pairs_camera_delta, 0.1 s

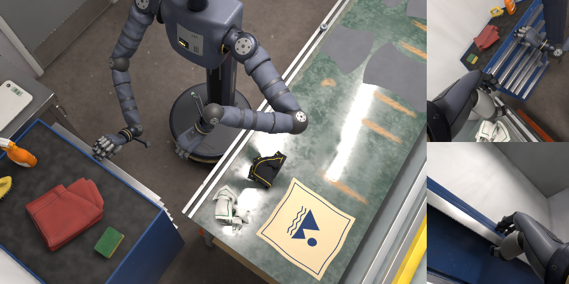R -461 72 1557, -57 79 -22, -6 -31 -95, 39, tips 15 22 124, 21 74 125, 4 78 125, -13 76 122, -27 78 109. L -94 17 1433, 2 38 92, 87 -46 18, 46, tips 14 -17 125, 21 -77 125, 4 -77 125, -12 -78 121, -27 -80 109. Base. Camera 1581, -2 -38 -92

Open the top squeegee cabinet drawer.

R: position x=+0 y=+0 z=+0 grip=-2 thumb thumb_x=+0 thumb_y=+0 thumb_z=+1 index index_x=+0 index_y=-2 index_z=+0 middle middle_x=+0 middle_y=-4 middle_z=+0 ring ring_x=+0 ring_y=-3 ring_z=+0 little little_x=+0 little_y=-3 little_z=+0 | L: position x=+0 y=+0 z=+0 thumb thumb_x=+0 thumb_y=+0 thumb_z=+0 index index_x=+0 index_y=+1 index_z=+0 middle middle_x=+0 middle_y=+1 middle_z=+0 ring ring_x=+0 ring_y=+0 ring_z=+0 little little_x=+0 little_y=+1 little_z=+0 | base forward=+0 left=+0 turn_left=+0.0
